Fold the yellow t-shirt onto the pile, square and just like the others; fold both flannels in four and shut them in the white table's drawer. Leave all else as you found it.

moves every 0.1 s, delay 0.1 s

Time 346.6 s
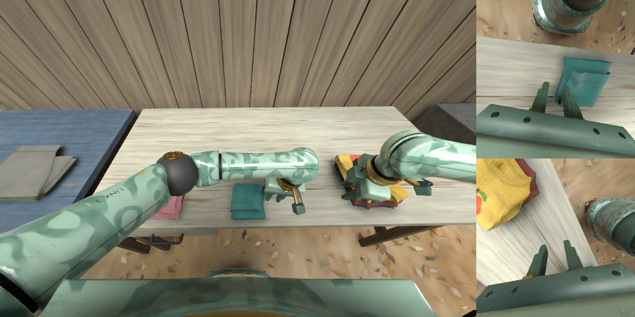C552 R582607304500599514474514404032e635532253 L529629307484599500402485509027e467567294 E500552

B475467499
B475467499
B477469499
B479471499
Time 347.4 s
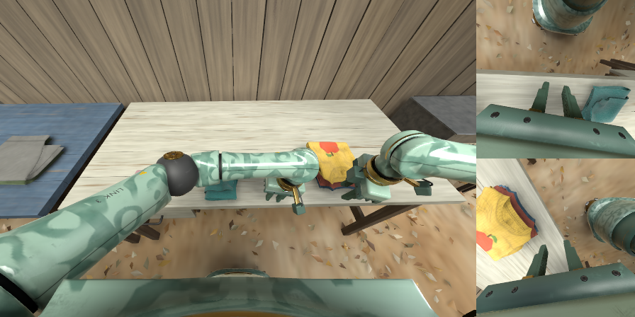C552 R582607304500599514474514404032e635532252 L529629307484599500402484509027e467567294 E500552

hold
hold
hold
hold
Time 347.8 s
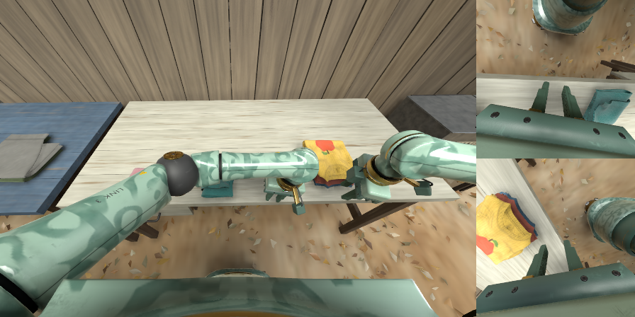C552 R582607304500599514474514404032e635532252 L529629307484599500402484509027e467567294 E500552

hold
hold
hold
E502500
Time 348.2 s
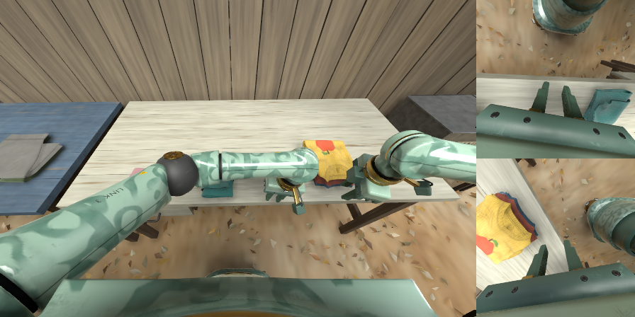C552 R582607304500599514474514404032e635532253 L529629307484599500402484509027e467567294 E500552

E519502
E549506
E581510
E601512
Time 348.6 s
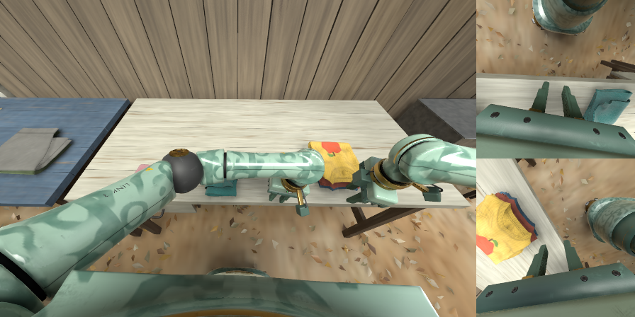C552 R587607299501599514468514406032e636532243 L534629305484599501403484516027e471567297 E504553

E602513
E581510
hold
hold
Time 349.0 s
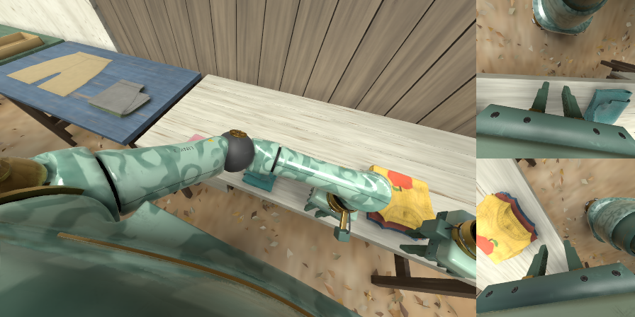C555 R607606259506599512433514427032e630531189 L561628286486599507417484554027e500566303 E527555

hold
hold
hold
hold
hold
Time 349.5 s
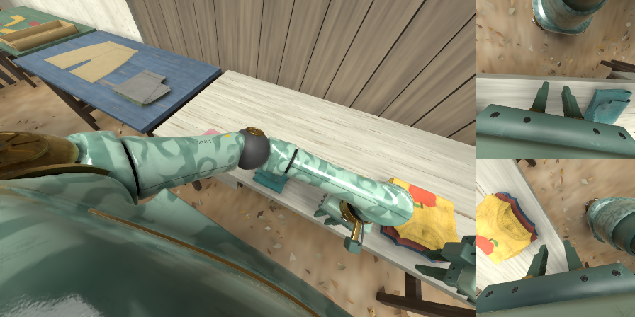C556 R609606251507599512427514433032e626530179 L565627281487599508422484560027e506566303 E532556

L483499510499505498503
L467498521498509496504
L459497526498511496500
L459497524498512496500
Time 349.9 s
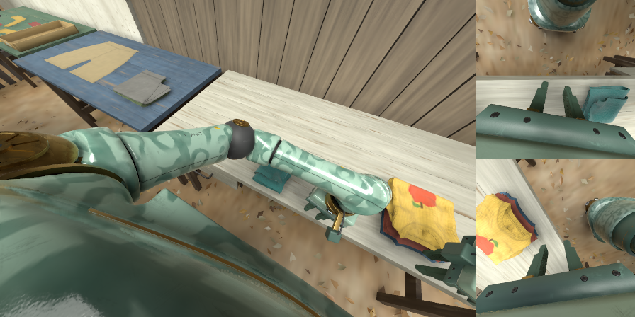C556 R609606251507599512427514433032e626531179 L557627287492599508426488567031e498567311 E532556

L460498522499512496500
L461499523500512496504e451507524
L461499523500512497500e452507519
L462499522501512497500
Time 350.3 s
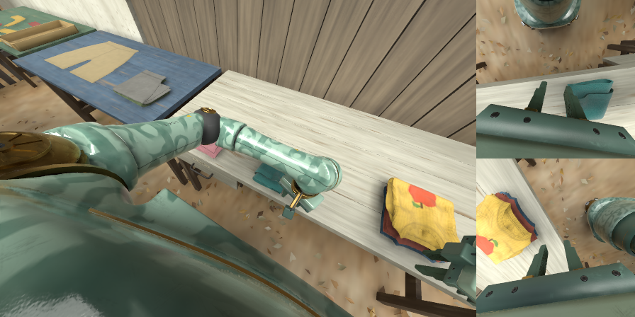C556 R609606251507599512427514433032e626531179 L538626298500600508440494580035e473570326 E532556

L463500521502512497500
L464500521502511498500
L464500520503511499500
L465499520504512499500
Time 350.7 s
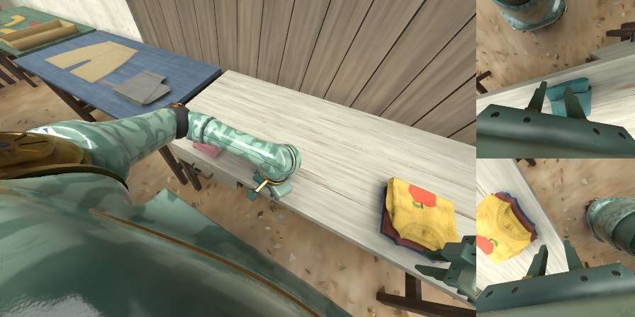C556 R609606251507599512427514433032e626530179 L524626306506599510453494588035e458570330 E532556

L465500519504512499500
L465502519505512499500
L465504518506512500500
L465505516506512500500
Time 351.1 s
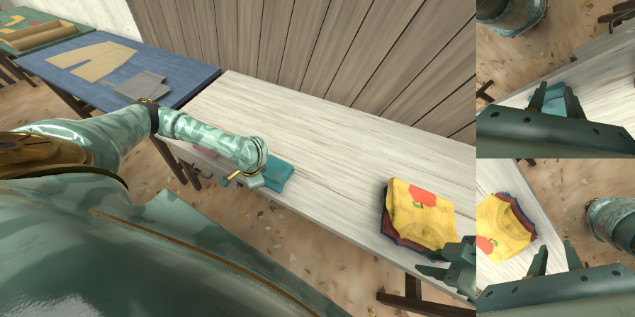C556 R609606251507599512427514433032e626530179 L507627315510598516472488595035e434567331 E532556

L465507516507513500500
L465509515507513499500
L465510514507512499500
L466510513508512500500
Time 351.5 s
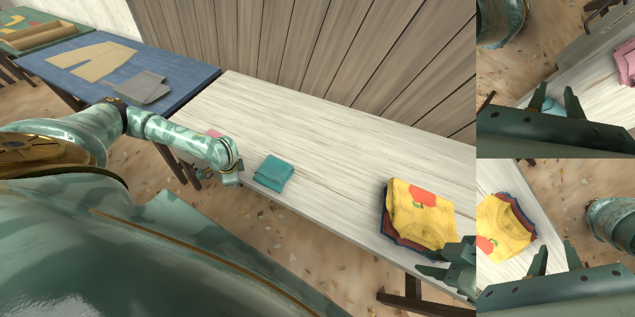C556 R609606251507599512427514433032e627530179 L492631322515596523490479597035e415563326 E532556

L467511512509512500500
L468513512509512500500
L469513511509512500500
L470513510509511499500
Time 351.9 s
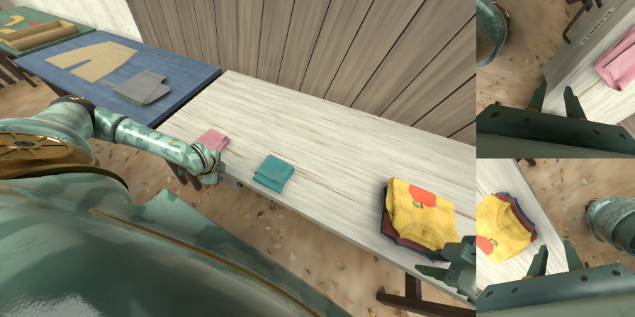C556 R609606251507599512427514433032e626530179 L480636327519593531505468594035e404559322 E532556

L472513509509510499500
L474514508509509500500
L475514508509509500500
L476515507510508499500
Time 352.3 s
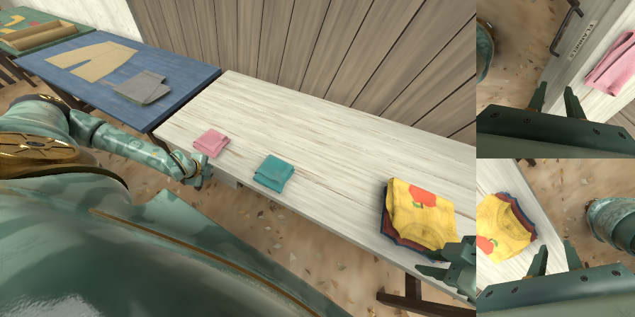C556 R609606251507599512427514433032e626530179 L466642331525588541520454586035e393553315 E532556

L477516507511508498500
L478517507511507499500
L479519506511507499500
L480521505511507498500
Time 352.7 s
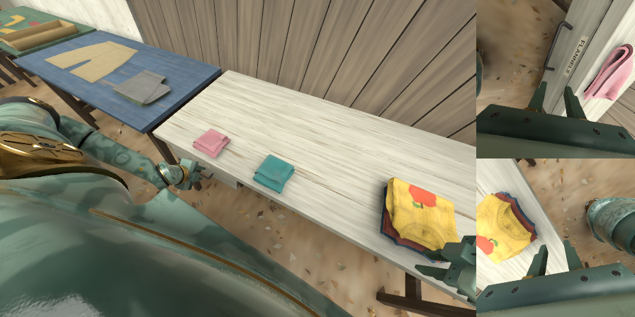C556 R609606251507599512427514433032e627530179 L456650334532580551529441575035e390553311 E532556

L480521504512506498500
L481522503512505499500
L483523502513505499500
L485522502512505498500
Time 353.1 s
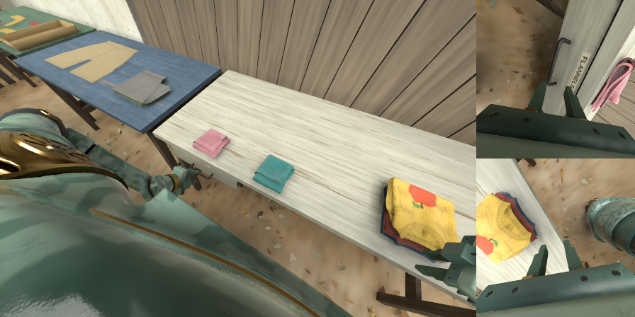C556 R609606251507599512427514433032e627530179 L449659336537571560533429563035e390557309 E532556

L491513500507503498500
hold
hold
hold
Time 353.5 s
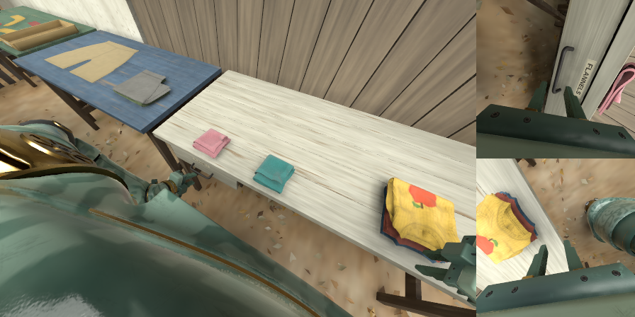C556 R609606251507599512427514433032e627530179 L446663336541564565534423555035e392563307 E532556

hold
hold
L503507509
L506513518
L507516521
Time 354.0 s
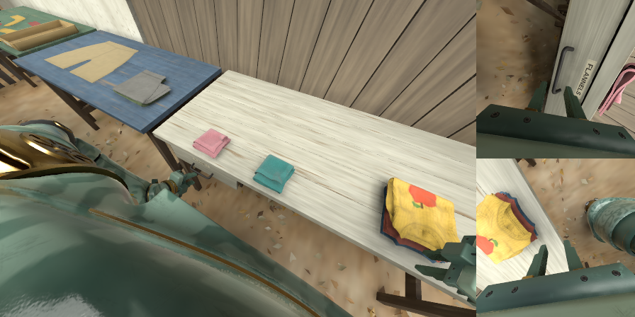C556 R609606251507599512427514433032e627530179 L447665339541564565534423555035e394565308 E532556

L507516520500500501500
L507516520e515513506
L507515519e515512506
L505509512
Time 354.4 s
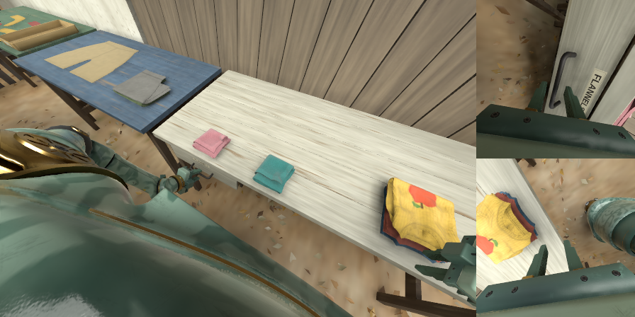C556 R609606251507599512427514433032e627530179 L450672348541564565534423555035e400571310 E532556

hold
L499499500
hold
L500500500501500500466
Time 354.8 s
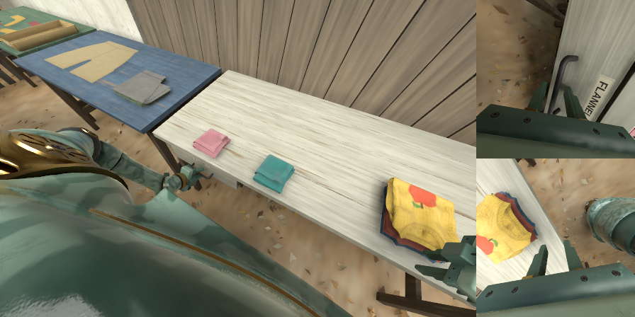C556 R609606251507599512427514433032e627531179 L451674350540565565534424555035e400572310 E532556

hold
hold
hold
hold
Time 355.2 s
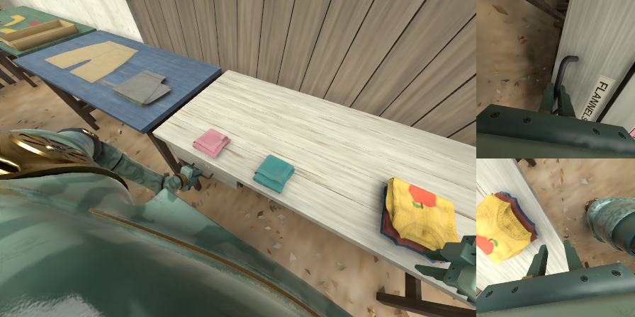C556 R609606251507599512427514433032e627530179 L451674349540564565533423555010e400572310 E532556

hold
L497499496
L494499491
L492499487500501501500
L491499486
L491499486
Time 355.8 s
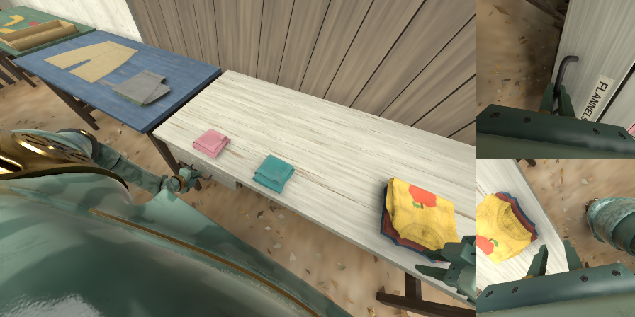C556 R609606251507599512427514433032e626530179 L449674346540564566533423555010e399572308 E532556

L491499486
L491499486
L491499486
L490499486
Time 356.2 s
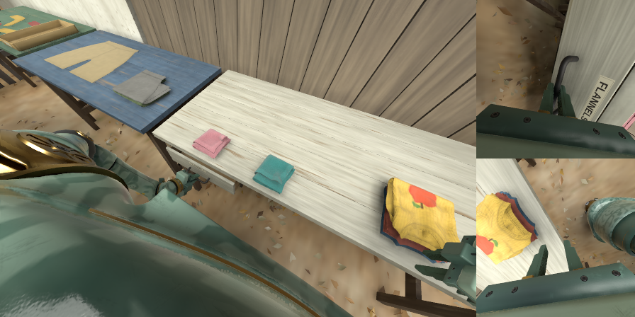C556 R609606251507599512427513433032e626530179 L446674343540564565533423555010e398571307 E532556

L490499486
L490499486
L491499487
L493499491
